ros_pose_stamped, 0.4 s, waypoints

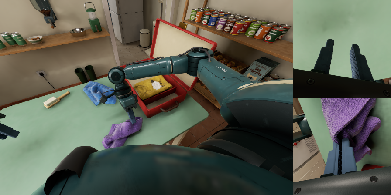R 347 -103 63, -50 1 -87, 87 1 -50, 3. L 459 305 137, 0 -8 -100, -36 -93 8, 28. Base. Head -29 49. Camera 98 -37 503, 58 -32 -75, -48 -88 0
right_pose: {position: {x: 0.3475, y: -0.1031, z: 0.0634}, orientation: {x: -0.682, y: -0.685, z: 0.180, w: 0.186}}
right_gripper: {position: 0.0025}
left_pose: {position: {x: 0.4586, y: 0.3050, z: 0.1371}, orientation: {x: 0.982, y: -0.182, z: 0.006, w: 0.042}}
left_gripper: {position: 0.0285}
base: {forward: 0.0000, left: 0.0000, turn_left: 0.000}
head: {pan: -0.500, tilt: 0.850}

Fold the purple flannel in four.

right_pose: {position: {x: 0.3479, y: -0.1016, z: 0.0746}, orientation: {x: -0.685, y: -0.688, z: 0.166, w: 0.172}}
right_gripper: {position: 0.0007}
left_pose: {position: {x: 0.4588, y: 0.3052, z: 0.1371}, orientation: {x: 0.982, y: -0.182, z: 0.006, w: 0.042}}
